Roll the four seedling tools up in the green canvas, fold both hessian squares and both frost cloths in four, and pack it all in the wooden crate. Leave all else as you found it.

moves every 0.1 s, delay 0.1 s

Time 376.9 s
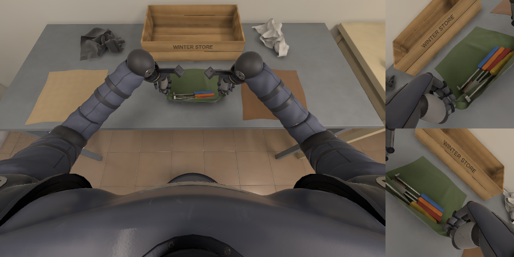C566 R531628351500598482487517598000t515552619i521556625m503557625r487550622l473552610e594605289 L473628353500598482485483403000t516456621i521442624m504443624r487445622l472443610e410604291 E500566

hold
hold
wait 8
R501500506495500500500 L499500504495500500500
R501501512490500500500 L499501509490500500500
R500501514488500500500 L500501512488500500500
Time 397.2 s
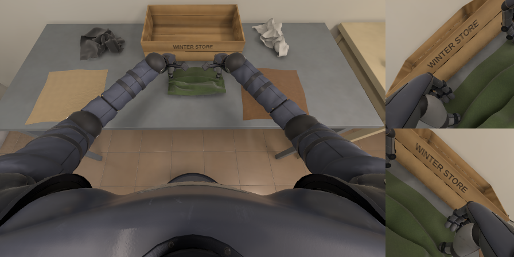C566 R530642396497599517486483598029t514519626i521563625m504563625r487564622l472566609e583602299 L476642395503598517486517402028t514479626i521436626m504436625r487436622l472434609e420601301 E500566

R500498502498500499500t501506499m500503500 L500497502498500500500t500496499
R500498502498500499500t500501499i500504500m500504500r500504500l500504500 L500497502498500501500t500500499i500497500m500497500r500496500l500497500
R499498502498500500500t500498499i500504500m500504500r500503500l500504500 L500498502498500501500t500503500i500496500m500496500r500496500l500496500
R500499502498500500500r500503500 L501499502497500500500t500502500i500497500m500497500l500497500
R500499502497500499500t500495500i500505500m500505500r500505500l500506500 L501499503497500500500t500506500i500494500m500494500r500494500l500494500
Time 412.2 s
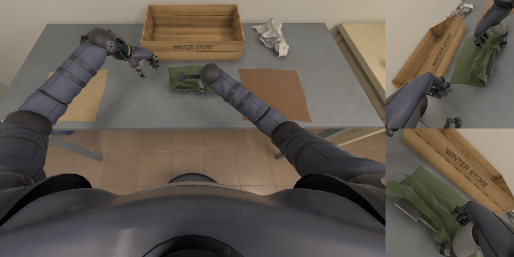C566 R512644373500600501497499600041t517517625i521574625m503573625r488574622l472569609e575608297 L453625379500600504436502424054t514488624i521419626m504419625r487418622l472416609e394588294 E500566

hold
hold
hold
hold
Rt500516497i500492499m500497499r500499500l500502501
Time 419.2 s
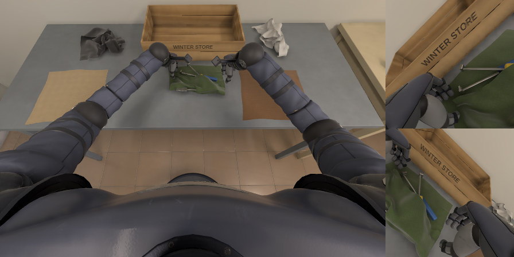C566 R538630377500600500487500599032t515523624i521571625m504570625r488571622l472573609e595600295 L477643395500600500489500401033t515477625i521429625m504429625r487429622l472427609e425597306 E500566

hold
hold
hold
hold
Lt500494500i500505500m500505500r500505500l500505500
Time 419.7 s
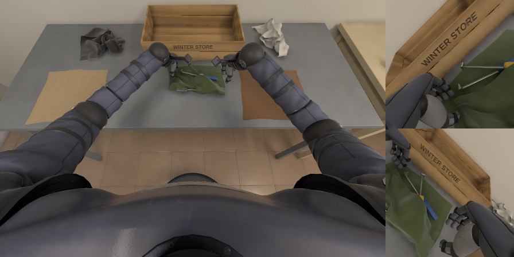C566 R538630377500600500487500599032t515523624i521571625m504570625r488571622l472573609e595600295 L477643395500600500489500401033t515477625i521429625m504429625r487429622l472427609e425597306 E500566

hold
Lt500494500i500505500m500505500r500505500l500505500
Lt500495500i500505500m500505500r500505500l500505500
Lt500496500i500505500m500505500r500505500l500505500
Lt500495500i500505500m500505500r500505500l501505500
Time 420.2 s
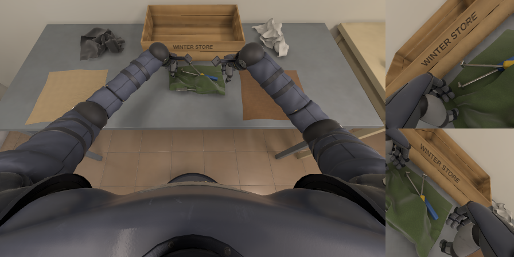C566 R538630377500600500487500599032t515523624i521571625m504570625r488571622l472573609e595600295 L477643395500600500489500401018t515469625i521436625m504437625r487437622l472435609e425597306 E500566

Lt500495500i500505500m500505500r500505500l501505500
Lt500495500i500505500m500505500r500505500l500505500
Lt500495500i500505500m500505500r500506500l500505500
Lt500495500i500506500m500505500r500506500l500505500
Lt500495500i500506500m500505500r500506500l500505500
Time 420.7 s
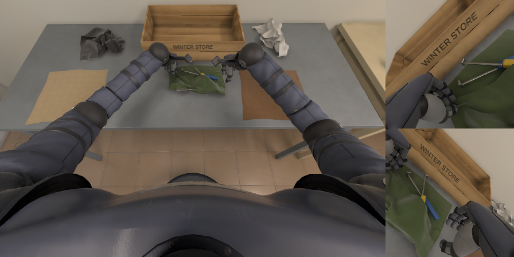C566 R538630377500600500487500599032t515523624i521571625m504570625r488571622l472573609e595600295 L477643395500600500489500401004t515462625i521443626m504444625r487444622l472442609e425597306 E500566

Lt500494500i500506500m500505500r500506500l500505500
Lt500494500i500506499m500505500r500505500l500505500
Li500505499l500504500
Lt501491497i499508497m500504499
Lt501484495i499510496m500505498
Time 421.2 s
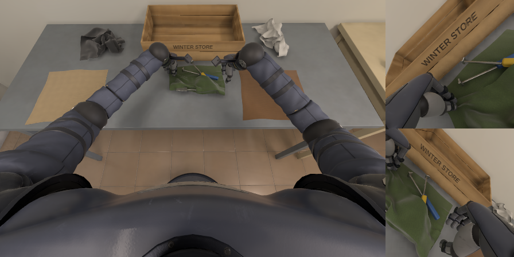C566 R538630377500600500487500599032t515523624i521571625m504570625r488571622l472573609e595600295 L477643395500600500489500401000t515458626i522449626m504451626r487453622l472450609e425597306 E500566

Lt502480493i498511496m501506498
Lm501505498
Lt503480493
Lm500505497
hold
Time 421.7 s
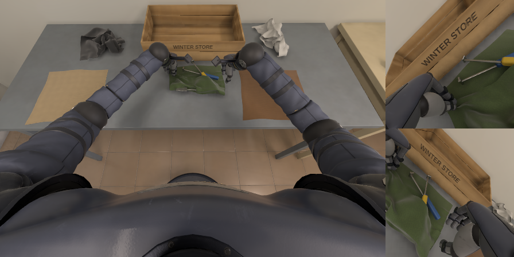C566 R538630377500600500487500599032t515523624i521571625m504570625r488571622l472573609e595600295 L477643395500600500489500401000t514457626i520450625m504452626r487453622l472451609e425597306 E500566

hold
hold
hold
hold
hold
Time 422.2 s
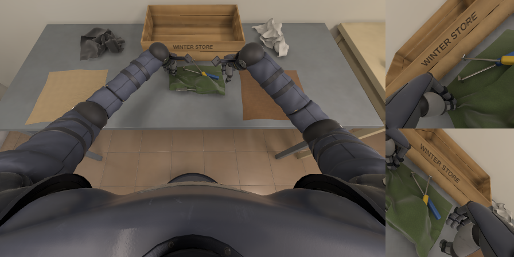C566 R538630377500600500487500599032t515523624i521571625m504570625r488571622l472573609e595600295 L477643395500600500489500401000t513457625i520450626m503452626r487453622l472451609e425597306 E500566

hold
hold
hold
hold
hold
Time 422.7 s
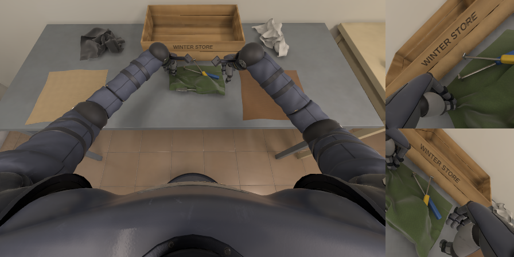C566 R538630377500600500487500599032t515523624i521571625m504570625r488571622l472573609e595600295 L477643395500600500489500401000t513457625i520450626m503452626r487453622l472451609e425597306 E500566

hold
hold
hold
hold
hold
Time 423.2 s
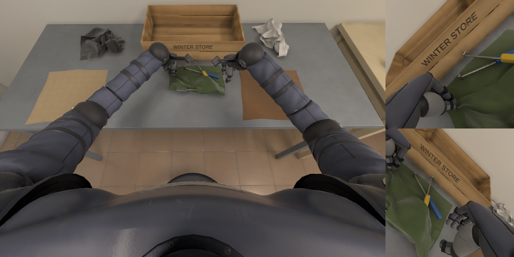C566 R538630377500600500487500599032t515523624i521571625m504570625r488571622l472573609e595600295 L477643395500600500489500401000t513457625i520450626m503452626r487453622l472451609e425597306 E500566

hold
hold
hold
hold
hold
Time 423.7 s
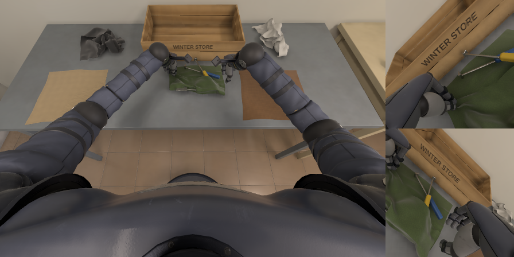C566 R538630377500600500487500599032t515523624i521571625m504570625r488571622l472573609e595600295 L477643395500600500489500401000t513457625i520450626m503452626r487453622l472451609e425597306 E500566

hold
hold
hold
hold
hold
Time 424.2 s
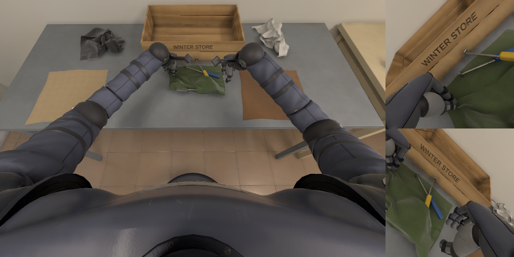C566 R538630377500600500487500599032t515523624i521571625m504570625r488571622l472573609e595600295 L477643395500600500489500401000t513457625i520450626m503452626r487453622l472451609e425597306 E500566

hold
hold
hold
hold
hold
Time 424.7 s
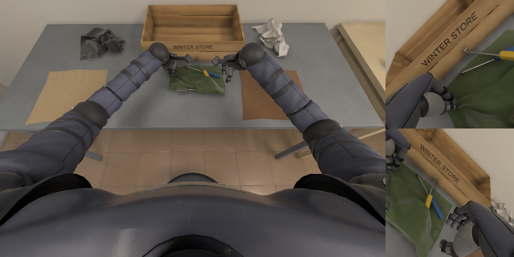C566 R538630377500600500487500599032t515523624i521571625m504570625r488571622l472573609e595600295 L477643395500600500489500401000t513457625i520450626m503452626r487453622l472451609e425597306 E500566

hold
hold
hold
hold
hold
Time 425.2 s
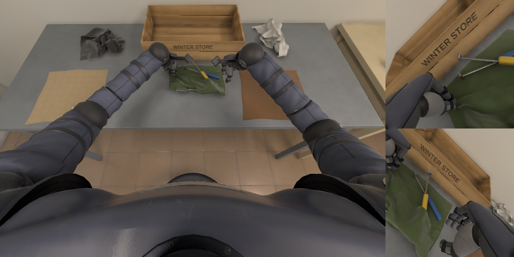C566 R538630377500600500487500599032t515523624i521571625m504570625r488571622l472573609e595600295 L477643395500600500489500401000t513457625i520450626m503452626r487453622l472451609e425597306 E500566

hold
hold
hold
hold
hold
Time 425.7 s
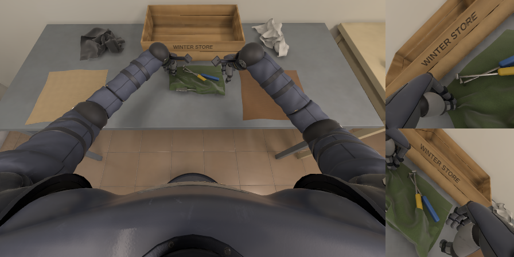C566 R538630377500600500487500599032t515523624i521571625m504570625r488571622l472573609e595600295 L477643395500600500489500401000t513457625i520450626m503452626r487453622l472451609e425597306 E500566

hold
hold
hold
hold
hold
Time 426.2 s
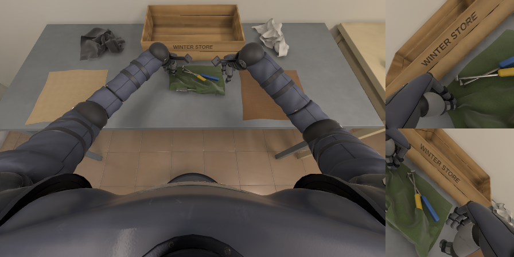C566 R538630377500600500487500599032t515523624i521571625m504570625r488571622l472573609e595600295 L477643395500600500489500401000t513457625i520450626m503452626r487453622l472451609e425597306 E500566

hold
hold
hold
hold
hold
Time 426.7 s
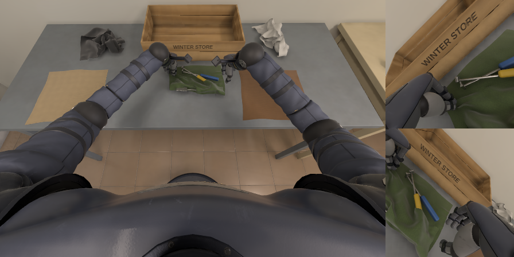C566 R538630377500600500487500599032t515523624i521571625m504570625r488571622l472573609e595600295 L477643395500600500489500401000t513457625i520450626m503452626r487453622l472451609e425597306 E500566

hold
hold
hold
hold
hold
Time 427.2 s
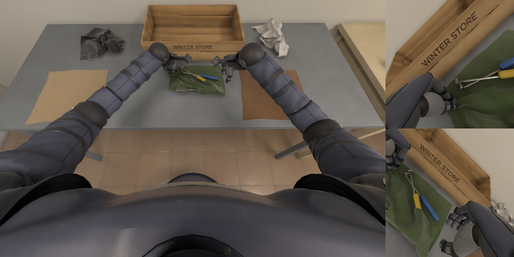C566 R538630377500600500487500599032t515523624i521571625m504570625r488571622l472573609e595600295 L477643395500600500489500401000t513457625i520450626m503452626r487453622l472451609e425597306 E500566

hold
hold
hold
hold
hold
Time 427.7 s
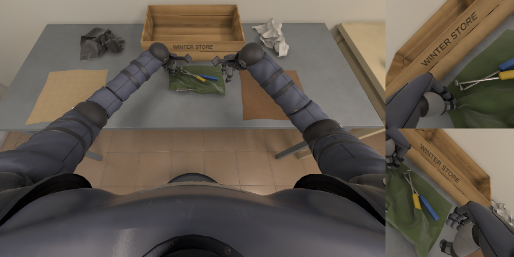C566 R538630377500600500487500599032t515523624i521571625m504570625r488571622l472573609e595600295 L477643395500600500489500401000t513457625i520450626m503452626r487453622l472451609e425597306 E500566

hold
hold
Lt502500499i501500500m501497500r500496500l501496500
Lt501500499i501499500m500497500
Lt501500499i501500500l500497500
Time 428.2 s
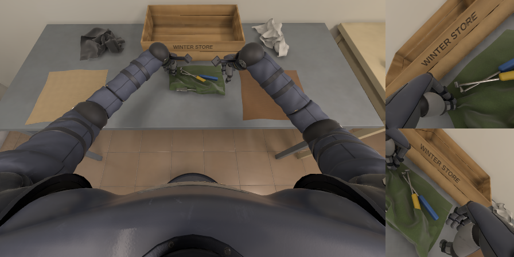C566 R538630377500600500487500599032t515523624i521571625m504570625r488571622l472573609e595600295 L477643395500600500489500401000t514457625i520449626m504451626r487452622l472450609e425597306 E500566

Lt500498499
L500497499t501496498i500502499m500501499
L499490497502500500500t501496499
L497485495503500500500t501496499i500503499
L497484492503500499500t501495499m501501500
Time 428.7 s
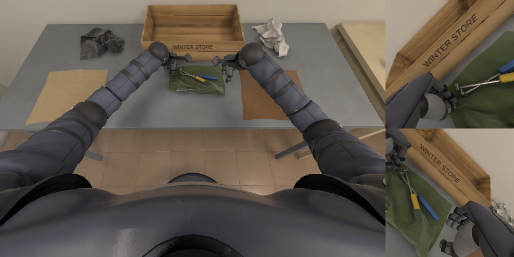C566 R538630377500600500487500599032t515523624i521571625m504570625r488571622l472573609e595600295 L477640394499600502489502401000t514458624i521448626m503450625r487449622l472447609e423597305 E500566

L497484491503500499500
L496485489504500500500t501496499i499503499m500501500
L497485486505500500500t501497499
L496486482505500500500i499502499
L496487479505500500500
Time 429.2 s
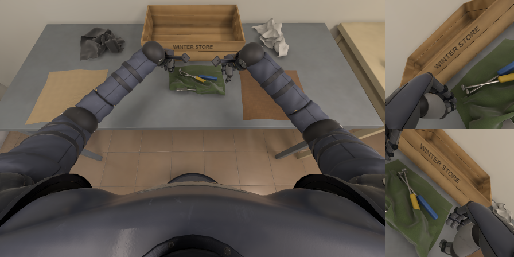C566 R538630377500600500487500599032t515523624i521571625m504570625r488571622l472573609e595600295 L475631388500599510489510401000t514458625i521448626m504450626r487449622l472447609e415599300 E500566

L496488477505500500500
L496490479505500500500i500503499e484502489
L498495489
L500499497
hold
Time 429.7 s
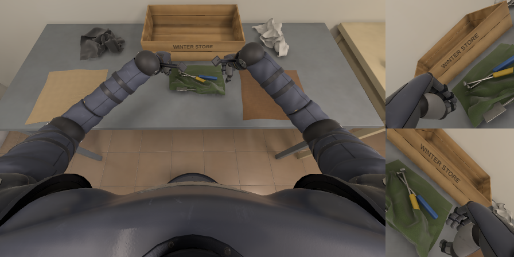C566 R538630377500600500487500599032t515523624i521571625m504570625r488571622l472573609e595600295 L474626379500598518489518402000t514458625i521448626m504450626r487449622l472447609e409600296 E500566

hold
hold
hold
hold
hold
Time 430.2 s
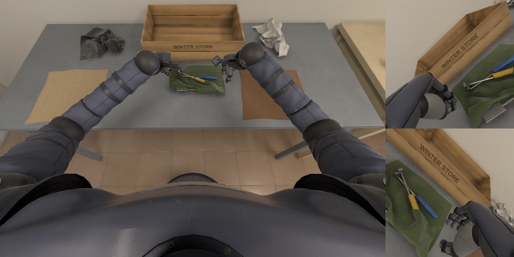C566 R538630377500600500487500599032t515523624i521571625m504570625r488571622l472573609e595600295 L474626379500598518489518402000t514458625i521448626m504450626r487449622l472447609e409600296 E500566

hold
hold
hold
hold
hold
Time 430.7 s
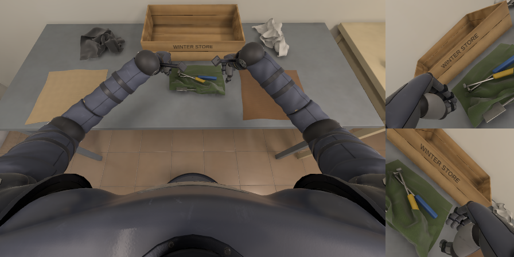C566 R538630377500600500487500599032t515523624i521571625m504570625r488571622l472573609e595600295 L474626379500598518489517402000t514458625i521448626m504450626r487449622l472447609e409599296 E500566

hold
hold
hold
hold
hold
